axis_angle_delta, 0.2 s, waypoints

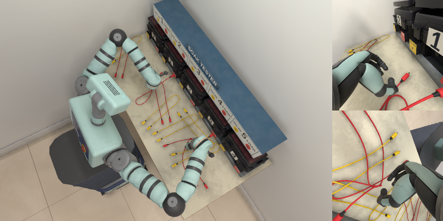R 505 -289 92, 57 28 -77, -82 19 -54, 13, tips 14 21 91, 14 58 91, 5 36 62. L 538 207 70, 49 8 -87, 17 -98 0, 12, tips 14 -22 90, 15 -57 91, 6 -36 62. Base. Camera 207 -456 1265, 20 32 -93, 87 -49 2

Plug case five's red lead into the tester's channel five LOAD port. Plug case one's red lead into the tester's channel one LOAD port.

right position: -1.7 0.6 0.1; rotation: 0.23 0.49 -0.84 15.5; gripper: 1.3; thumb: 0.0 0.0 0.0; index: 0.0 0.0 0.0; middle: 0.0 0.1 0.0
left position: 0.0 0.0 0.0; rotation: -0.23 0.97 -0.08 0.1; thumb: 0.0 0.0 0.0; index: 0.0 0.0 0.0; middle: 0.0 0.0 0.0
